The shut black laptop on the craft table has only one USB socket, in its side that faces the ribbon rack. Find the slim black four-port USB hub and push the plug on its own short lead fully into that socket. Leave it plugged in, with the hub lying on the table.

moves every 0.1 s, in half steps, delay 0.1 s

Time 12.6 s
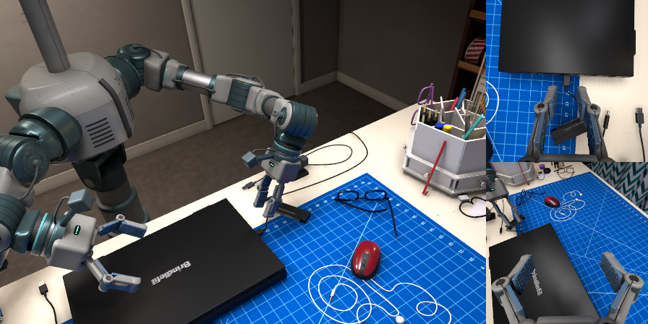C537 R442626350582556509510502401096e346656338 L492659411460588475450501586030e484632497

L527432520e509442502
L515458513
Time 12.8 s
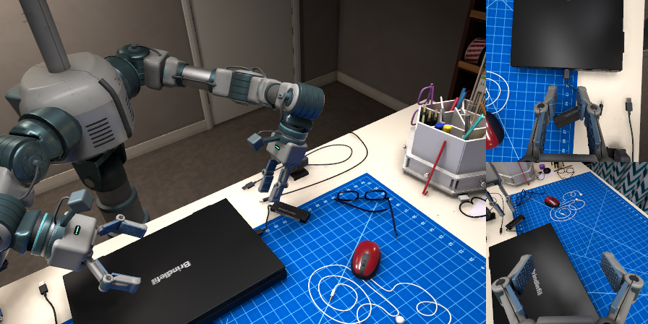C537 R442626350582556509510502401096e346656338 L495651413460588475450501586030e485626497

L505484507
hold
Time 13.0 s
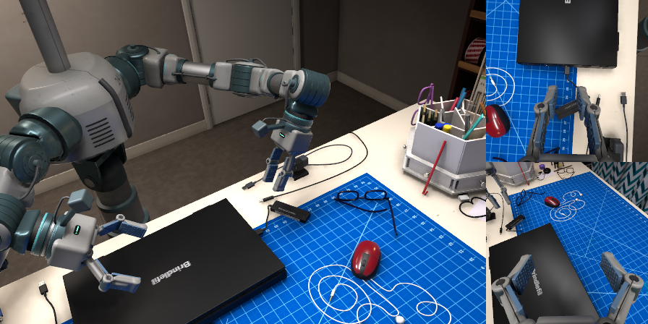C537 R442626350582556509510502401096e346656338 L498645415460588475450501586030e486621497

L497498503
hold
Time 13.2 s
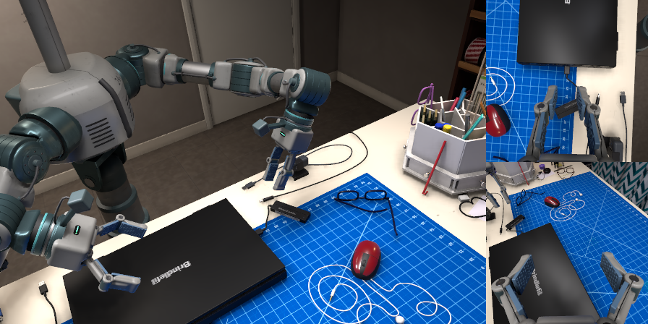C537 R442626350582556509510502401096e346656338 L498646414459588475450501586030e486621497

hold
hold
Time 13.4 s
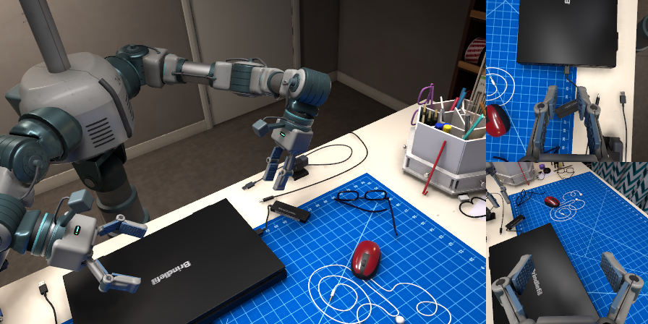C537 R442626350582556509510502401096e346656338 L498646415459588475450501586030e486621497

hold
hold
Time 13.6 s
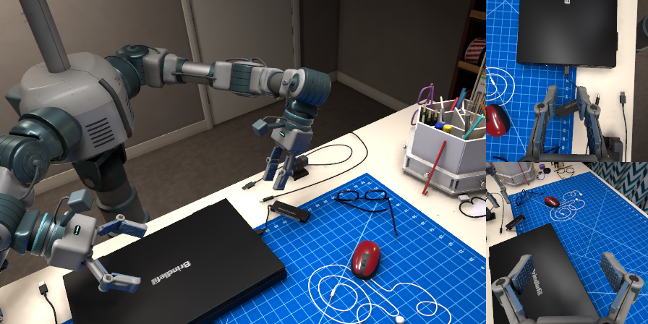C537 R442626350582556509510502401096e346656338 L498646415460588475450501586030e486621497

hold
hold
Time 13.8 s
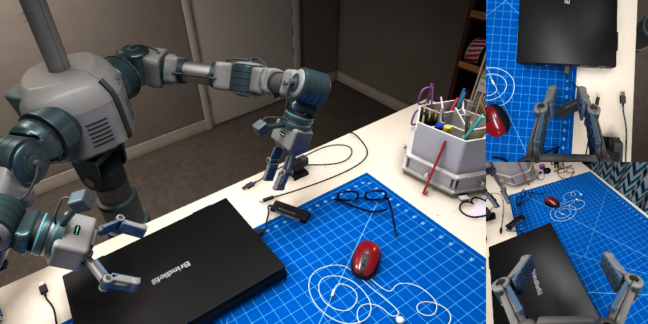C537 R442626350582556509510502401096e346656338 L498646415459588475450501586030e486621497

done
